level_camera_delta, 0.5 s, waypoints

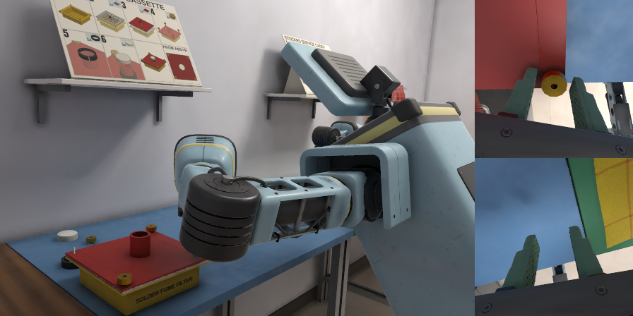R 298 320 1278, 1 100 0, 73 -1 68, 35. L -56 322 808, 1 100 -1, 84 0 55, 39. Base. Camera 410, 1 15 99, 100 -4 0

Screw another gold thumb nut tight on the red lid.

R500500500 L500500500500500500488
